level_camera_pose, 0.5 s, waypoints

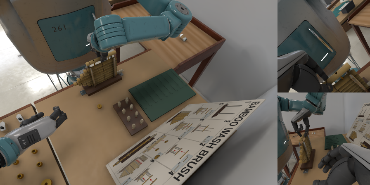R -236 453 202, -22 65 73, 96 0 29, 28, tips 15 26 124, 24 68 126, 6 68 125. L -107 427 428, -4 100 7, 62 8 -78, 2, tips 15 -34 124, 16 -58 125, 7 -45 63. Base. Camera 586, 7 84 54, 100 -9 0
R441613300478565573596500529028t500500500i500500500m500500500 L473607357496600507562508422002t500500500i500500500m500500500 B500500500

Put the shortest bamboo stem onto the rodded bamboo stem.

L473611357496600507562508422000t501487495i502513495
